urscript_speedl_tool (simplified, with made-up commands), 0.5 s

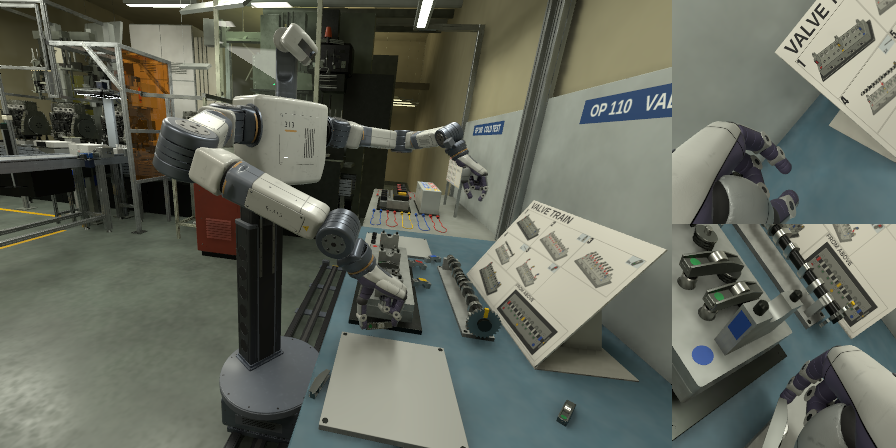R 117 363 551, 1 100 -5, 97 0 23, 35, tips 15 11 124, 15 77 125, 7 45 63, -10 42 57, -22 42 52. L 474 167 1033, 0 100 0, -89 0 47, 0, tips 16 -48 121, 21 -80 125, 6 -43 74, -10 -40 66, -22 -39 59. Base. Camera 1270, 2 28 96, 100 -7 0

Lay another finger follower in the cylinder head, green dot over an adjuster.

right: speedl(in_tool([-0.027, -0.013, 0.001, -0.03, -0.80, -0.11]), a=5)
right: rq_move(202)
right: set_thumb([0.004, -0.001, 0.000])
right: set_index([0.000, 0.000, 0.000])
right: set_middle([0.000, 0.000, 0.000])
right: set_ring([0.000, 0.000, 0.000])
right: set_little([0.000, 0.000, 0.000])
left: speedl(in_tool([0.000, 0.000, 0.000, 0.00, 0.00, 0.00]), a=5)
left: rq_move(255)
left: set_thumb([0.000, 0.000, 0.000])
left: set_index([0.000, 0.000, 0.000])
left: set_middle([0.000, 0.000, 0.000])
left: set_ring([0.000, 0.000, 0.000])
left: set_little([0.000, 0.000, 0.000])
set_base([0.000, 0.000, 0.000])
